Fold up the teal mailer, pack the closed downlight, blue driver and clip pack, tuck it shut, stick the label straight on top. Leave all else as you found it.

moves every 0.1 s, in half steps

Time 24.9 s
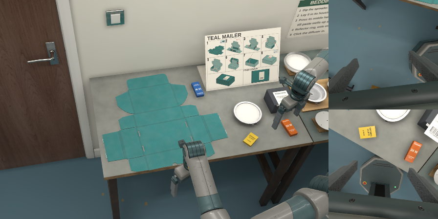C551 R658855524500600500583500556128e719801581 L545871448500600500583500556128e573816369

R503498499 L503498499
B500502499
B500506498
B500512496
B501519494
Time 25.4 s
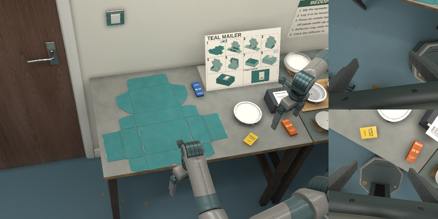C551 R656855523500600500583500556128e718801579 L542871448500600500583500556128e571816368

B501525492
B501531490
B501537488
R504498499 B502542486
B502547484
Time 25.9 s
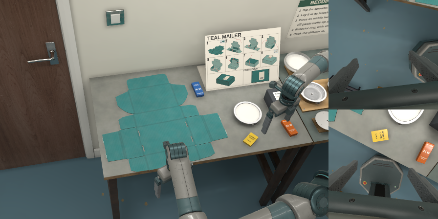C551 R645855517500600500585500553128e709801570 L529871446500600500585500553128e554816366

B502552483
B502556482
B502559481
B503562479
B503566478
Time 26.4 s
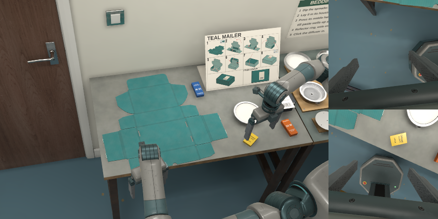C551 R623855506500600500589500546128e693801556 L501871444500600500589500546128e524816362

B503568478
B503569478
B503570477
B503571476
B503571476
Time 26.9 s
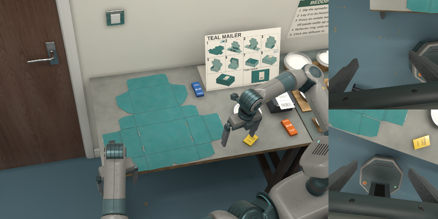C551 R597855496500600500592500538128e671801540 L471871445500600500592500538128e486816361

B503570477
B503568478
B503566478
L504496499 B503564479
B503562480
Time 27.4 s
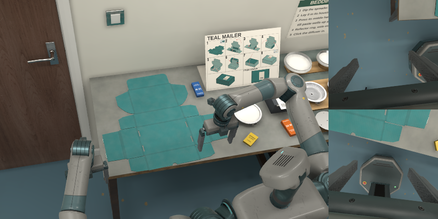C551 R572855488500600500595500531128e649801526 L442871447500600500595500531128e450816363

B502558481
B502554482
B502549484
B502545485
B501540487
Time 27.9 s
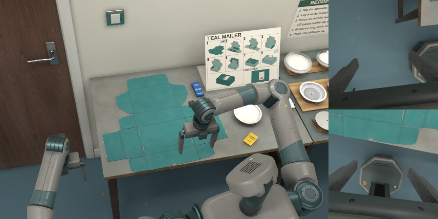C551 R552855484500600500597500525128e631801517 L420871451500600500597500525128e422816366

B501534489
B501528491
B501522492
B501516494
B500510497
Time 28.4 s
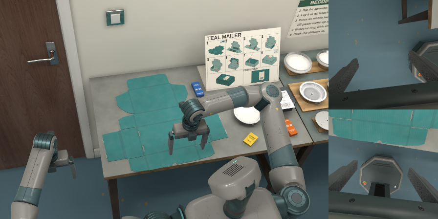C551 R543855482500600500598500522128e622801512 L410871453500600500598500522128e408816369

hold
hold
hold
hold
hold
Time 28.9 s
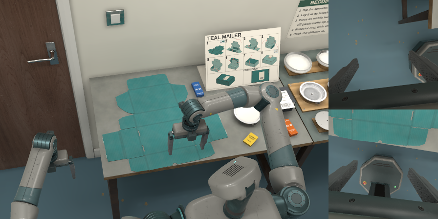C551 R543855482500600500598500522128e621801512 L410871453500600500598500522128e407816369

hold
hold
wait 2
R503504499 L503502499
R503516499e497520501 L503514499e499514504
R503534499e497536501 L503534499e499530502
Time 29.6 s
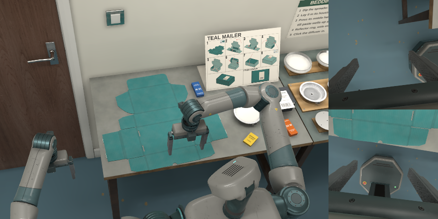C551 R543856482500600500598500522128e621802512 L410872453500600500598500522128e407817369

R503552499e497552501 L503552499e499544502
R503556499e497556501 L501556498e499550502
R501552498e498554499 L501550498e499548502
R501552498e498556499 L503550499e499552502
R503556499e498560499 L503554499e499556504
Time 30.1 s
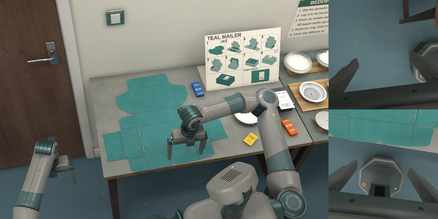C551 R543866482500600500598500522128e621812512 L410882453500600500598500522128e407826369

R503558499e498562499 L503556499e499558504
R503558499e498562499 L503558499e499558504
R503550499e498556499 L503550499e501558504
R503536497e496544499 L503534499e501546504
hold
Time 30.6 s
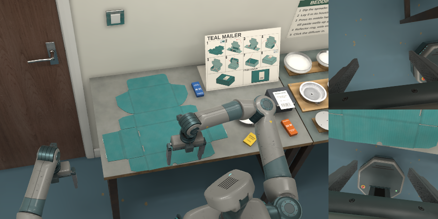C551 R543877482500600500598500522128e621823512 L410893453500600500598500522128e407837369

hold
hold
R503500499
hold
hold
R516506538502516505500 L522498535504500501500
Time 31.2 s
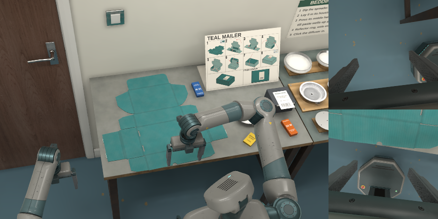C551 R543878482500600500598500522128e621824512 L410894453500600500598500522128e407839369

R534514578506536508487 L544498575509498503487
R557524628508558513500 L570498622515498505500
R571530659510572519472 L586498653520498505481e508426617
R577532673512580519500 L594500667521498505500
R577530673514584520482 L595500669522498504481
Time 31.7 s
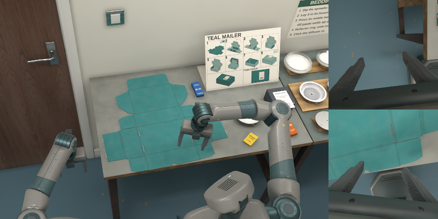C551 R552882504493600506599508487096e640829513 L421894475497600508597501523096e408828385

R576530671514586520500 L594500667524498504500
R576530671514586520481 L592500666524498504481e537450642
R575530673514586520500 L594500667524498504500e545456643
R575530673514586520482 L594498667524498504482e553464646
R575530673516586520500 L594498667524498504500e560472644
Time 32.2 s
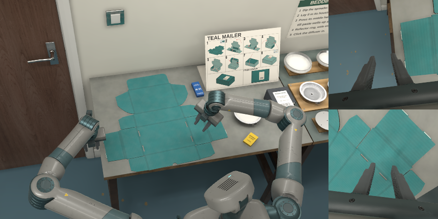C551 R567889541487597521571524434041e657836511 L440894510493597523597501525040e415818412

R576530671516584520482 L594498667524498504481e567478642
R574530670514582520500 L591498663521500505500e572486638
R571528661515576518478 L586498653521500505480e574494628
R552520622510556514500 L563498611516500503500e558500595
R533512575507534509500 L536498566
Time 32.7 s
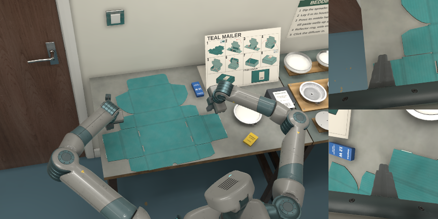C551 R580895571490594534528535411000e662841509 L456895538490593534597501526000e427815437

hold
R503498510504506501500
R501498503
hold
hold
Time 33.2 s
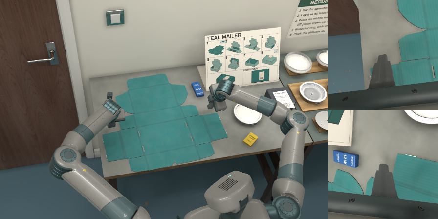C551 R581895574490593536524537410000e662842509 L457895540491593536597500526000e429815439

hold
hold
hold
R501496496 L501496496
L502494494
R501496496
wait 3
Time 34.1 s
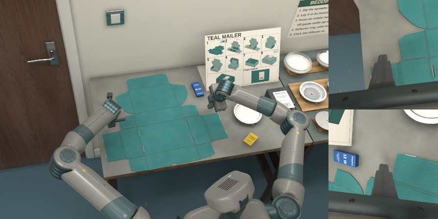C551 R581895573490593536524537410000e662842509 L457894540490593536597500526000e429815439

R498528499 L499530502
R494556498 L497558503
R496560492 L499562497
R499540485 L501542490
R506514477 L505516480
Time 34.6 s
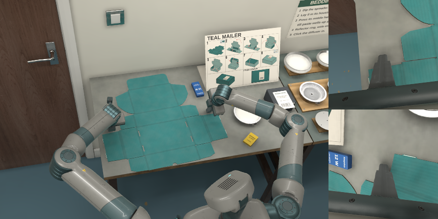C551 R580903572490593536524537410000e662846509 L456902540490593536597500526000e428819440

R510502465502502501500 L510502472502502501500
R521500442500506500500 L516502461500506500500e491496484
R528500421500510500500e539496486 L520502456500508500500
R526500426 L516500461498508499500
R517496451 L511496474
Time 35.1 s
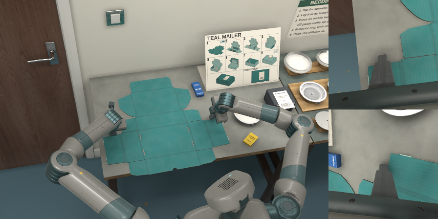C551 R584902561492592537520538410000e669846507 L459902534491592537598500522000e426817436

R507474479 L506476489
R499450491 L508452501499502497500
R477434469502500501500 L540440508498504489500
R452438430504500501510 L583446506495506477510
R425452387506500502509 L634462505492508463507
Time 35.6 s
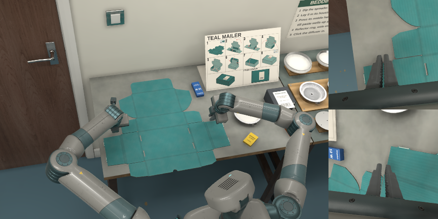C551 R581894555491592538520539410010e669842507 L466895534499593536598494520010e426815436

R408470357508500501511 L670478505491510452505e525516543
R401482342508500501500 L688486502489512445500e528526548
R401488336508500501514e400484526 L692490497490512444507e527536550
R403492335508500503500e385482525 L693492494491514442500e525546549
R406494333508500503512e369468522 L692492491491512442506e526554552
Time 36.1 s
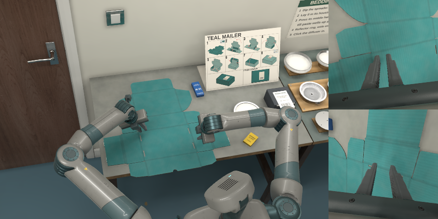C551 R562891525491590543519544412044e653838512 L501893534534590528591462514022e431819444

R407496332508500503500e356440513 L691494489490512444500e528562554
R408496332508500503512e338422502 L682496488491512446506e528566552
R412498334506500502500e326406488 L642498488494510458500
R420498342506500500514e323404474 L596498491495506471500
R441500379e363428473 L551498493
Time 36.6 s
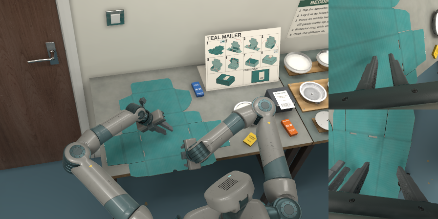C551 R544890494490587548519549415070e622824512 L529892533559578521577438511028e436829453

R465500424502500501500 L525496496
R485500463
L507498498501502498503
hold
L501498498500500500500
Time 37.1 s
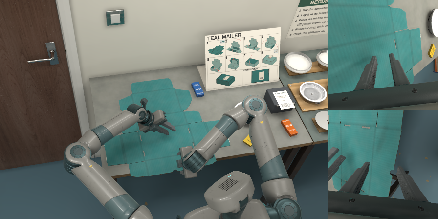C551 R541890487489587549518550415070e611818509 L531892532562576520576436511031e436830453

L501498498
hold
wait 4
R504498499 L503498499
L504498499
hold
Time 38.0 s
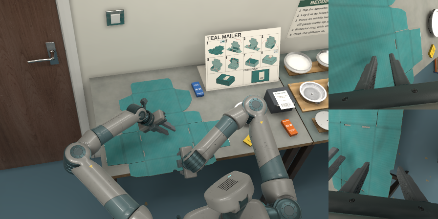C551 R541890487489587548518550415070e611819509 L531892532561576520576436511031e436830453

hold
hold
hold
R499542502 L501528498
R499578508 L499552497
R494592528 L499556497
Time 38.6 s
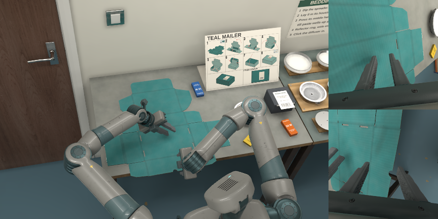C551 R541895488489587548518550415070e611822510 L531895532561576520576436511031e436832454

R490570545 L498538499
R492526546 L501516498
R493484538502498501497
R496446530
R493422532502500501476e525444494
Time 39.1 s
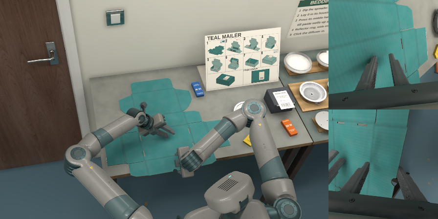C551 R540901494489587548519549415069e613827511 L530899533561576521576436511029e436835454

R493430538
R494458542502500501473
R496490528502500501500
R500510513
hold
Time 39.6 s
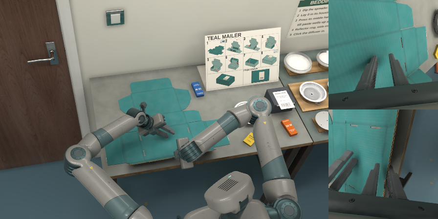C551 R538893500489587548519549415020e617821511 L530899533561576521576436511029e436835454

hold
R500502500
R500500500500500500494
hold
hold
hold
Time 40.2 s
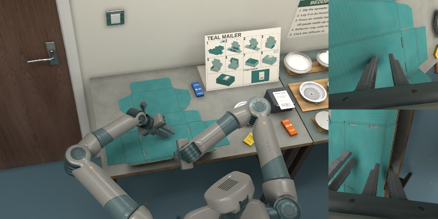C551 R538895500489587548519550415020e616822511 L530899533561576521576436511030e436835454

hold
hold
hold
hold
R502498501502500501486
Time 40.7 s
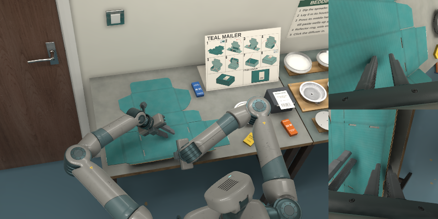C551 R538894500489587549519550415005e616822511 L530899533561576521576436511029e436835454

hold
hold
hold
hold
hold
L478478496
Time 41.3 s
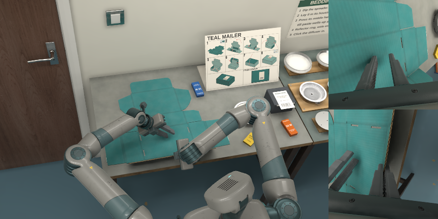C551 R538894500489586551519552417003e616822511 L530899533561576521576436511029e436835454

L449448499501498498500
L402436514505500491500e459504454
L367436536513502481507e448536442
L344452558522506467500e452576449
L336464574529508455513e466602458
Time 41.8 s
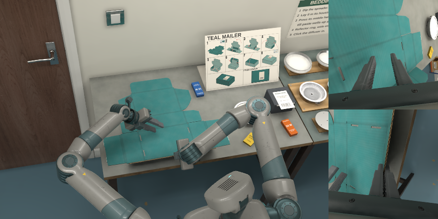C551 R538894500489586551519552417003e616822511 L513890537567570523571430507038e429838445

L341474578530510451500
L351478575530510451500
L357482562528508457514e531604526
L362486543523506464500e541592535
R501498496 L366494525519504471509e549576547
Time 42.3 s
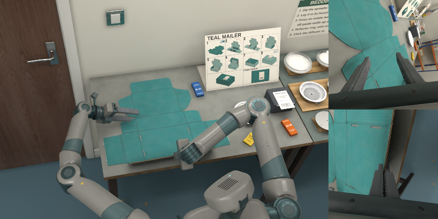C551 R538894500489586550519552417003e616822511 L483886550586542529547412489065e430857446

R502474501 L381512507511502481500
R500442506 L403532493
R498390516 L436538488
R498350523 L470530489501500498500
R499362521 L513516500
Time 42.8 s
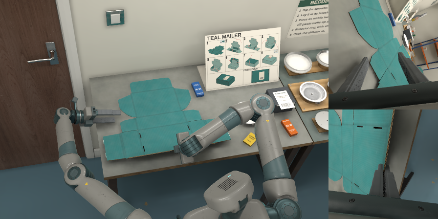C551 R538882502489586549519550416003e619814509 L465890551590533530539409484074e435864451

R500402513 L550506509
L597502519
L632502527
L650498532e517520512
R503504497498500499500 L646496530e521514518
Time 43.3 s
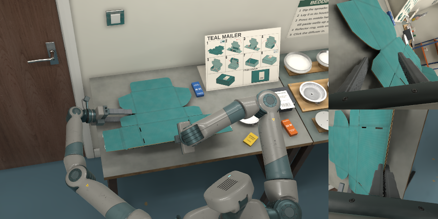C551 R537870504489586549519550416003e621807507 L482892555590533530539409484074e436868451

R505540493494500500500 L610496519502500501500
R504584489486498497500e500556519 L568496507508504503500
R501624492468498495500e505590527 L533494490525512509500
R501640496451498489500 L516492474547524518494
R499612504446498490500 L509486461563534524500
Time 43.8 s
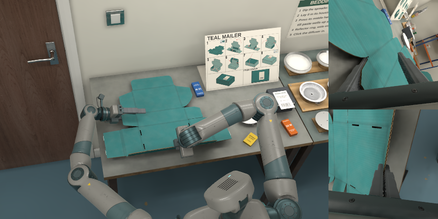C551 R538882503491591541520542411003e621817510 L495891557590534529541412477074e437869451

R500570506453498490500 L508478454575540528492
R501530504468498493500 L505470451576542531500
L503462448578542532490e481490483
L504466446576542531500e479490480
R501506498496498499500 L503474448576542531487e480494478
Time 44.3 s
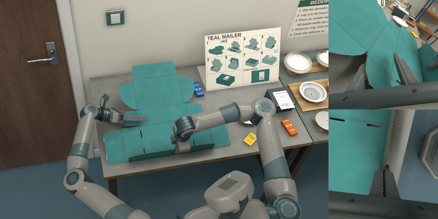C551 R538893504496598518521518404003e623826512 L496886547589539523542448426052e433868447

L505484451577542529500e481502474
L503494455575540528484
L504516465563536526500
L507544479546528527490
L516576491526518524490
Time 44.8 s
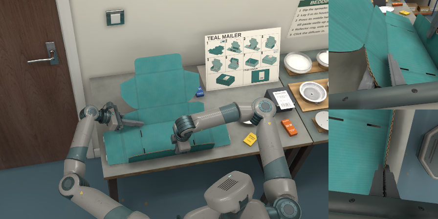C551 R538892504496598517522517404003e623826512 L496886540587545521526494404020e430869443

L524598498510510520492
L527586497502506513493
hold
L516526497
L511510498499500502485
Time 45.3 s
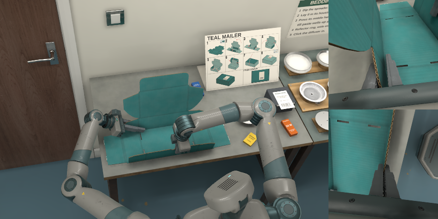C551 R538893504496599517522517404003e623826512 L498899540583552519522501403014e432874443

L510504497e502496505
hold
hold
hold
hold
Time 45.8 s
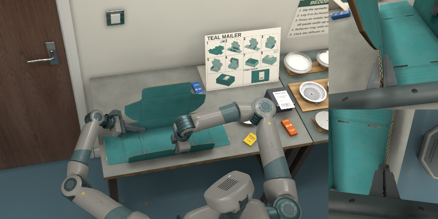C551 R538893504496598517522517404003e623826512 L498900540583552519522501403002e432873443

R503506499
R502504501500500500513
R502492505
R498476516502500501520
R493460544506500502500
R486458571512500502512
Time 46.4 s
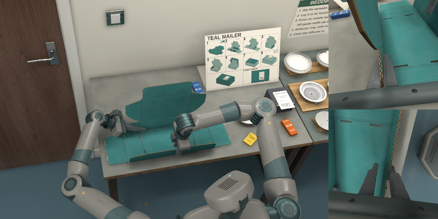C551 R537891507496598517522518404027e623825512 L499900540583552519522500403002e432873443

R481482597520500505500
R477506607526500505500
R482526587523502506500
R489530555518502504500
R501516522509500503500
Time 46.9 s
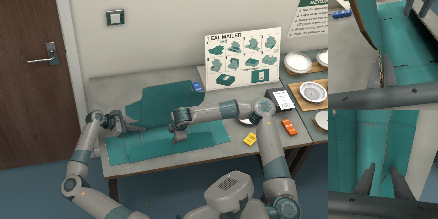C551 R534891523494596528521529407040e622825512 L498900541583552521524500403003e431873443

R517494495501500504500
R554462466491498507500
R591434439483498511500
R601430430478494526500
R587442433475490542500
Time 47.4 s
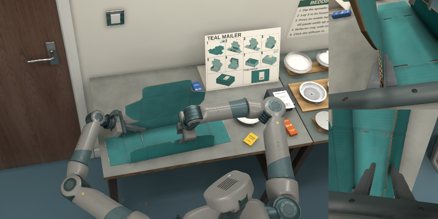C551 R543884517487597523521525405039e636824512 L499900541583552520524500403003e431873443

R560464449472486562500e696574478
R541474461471482577500e704610463
R533480467472482586500e703630448
R535482466473484584497
R553488453474488567500
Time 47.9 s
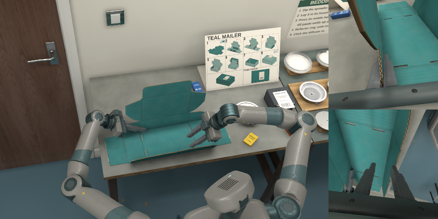C551 R552879509443582502522517404038e673842506 L499900540583552519523500403003e432873443

R572500439475492546495
R604524422478496522500
R625554417480500503497
R621588432
R601610466
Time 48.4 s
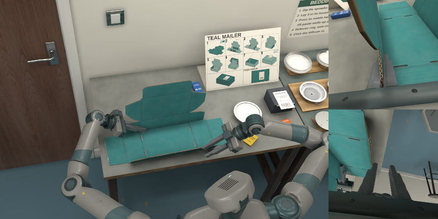C551 R570885496429570490521507403030e700855488 L499900540583552519523500403002e432873443

R568598524e550534448
R538570579496498499506
R504536614
R471516619501500498527
R427504593
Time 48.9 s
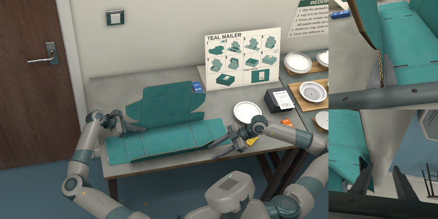C551 R577898509430570487522505403060e703860485 L499900540583552520523500403002e432873443

R388496560504500499510
R367490523512500502500e394504577
R366484495520502505492
R388478474520502505500
R417476465516502503461
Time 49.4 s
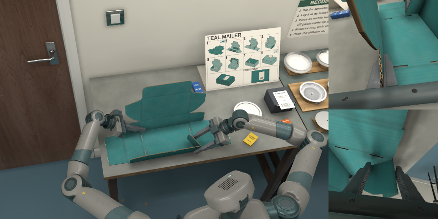C551 R557897515429570492522511403062e685861498 L499900540583552519523500403003e432873443

R450480468
R474484478
hold
hold
hold
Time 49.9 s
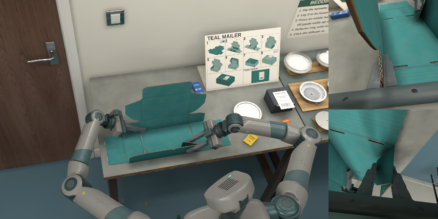C551 R549895511429570496521516404032e680860501 L499900540583552519522500402002e432873443

hold
hold
R501498498500498500490
R501498498500498500490
R500498500500500500496
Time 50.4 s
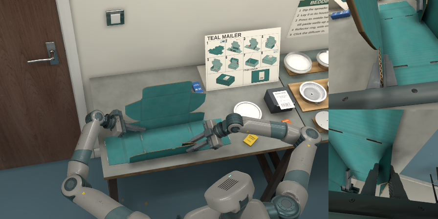C551 R549895510429570495522516404022e680860501 L498900540583552519523500403002e432873443

hold
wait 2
R501498503
R507498509
R521498518497500501525
R545496529496500501500
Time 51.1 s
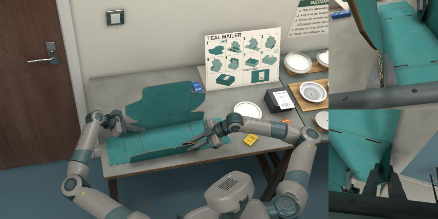C551 R550895511429570495522515404026e681860501 L499900541583552520523500403003e432873443

R577492540490500499534
R613484552486498497500
R621480566501488498503
R601480576528470504500
R570486580555456507490
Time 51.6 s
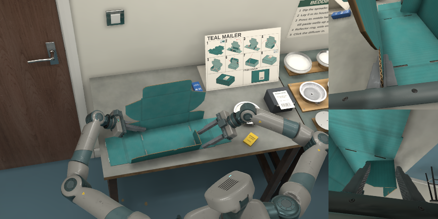C551 R568892522430570491527514405064e692859494 L499900540583552520523500403003e431874443

R543492577569446507500e509506493
R529494574574444507480
R522494571574442507500
R520496577574442507468
R521498584573440504500
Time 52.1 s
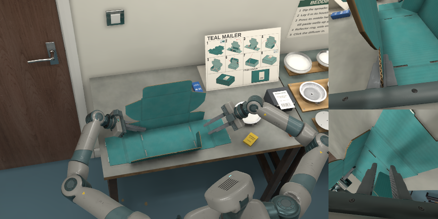C551 R574891537428569497555554436032e693861493 L499900540583552520523500403003e432873443

R524500593570440501487
R526500602570438499500
R514504605568438500481
R496506601565438502500
R466508579559444502500
